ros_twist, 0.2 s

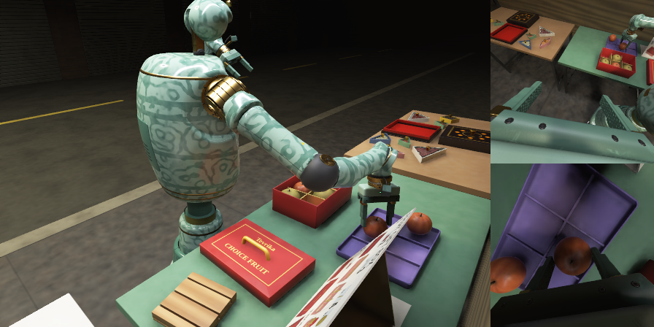R 435 -466 61, -6 -17 -98, -93 37 -1, 70. L 367 363 418, 51 -58 -63, -82 -56 -13, 110. Base. Camera -275 -1036 637, 38 83 -41, 91 -42 -1

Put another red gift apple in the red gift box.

right_twist: {linear: {x: -0.002, y: 0.001, z: 0.140}, angular: {x: 0.00, y: 0.00, z: 0.00}}
right_gripper: {position: 0.064}
left_twist: {linear: {x: 0.000, y: 0.000, z: 0.000}, angular: {x: 0.00, y: 0.00, z: 0.00}}
left_gripper: {position: 0.110}
cmd_vel: {linear: {x: 0.000, y: 0.000}, angular: {z: 0.00}}
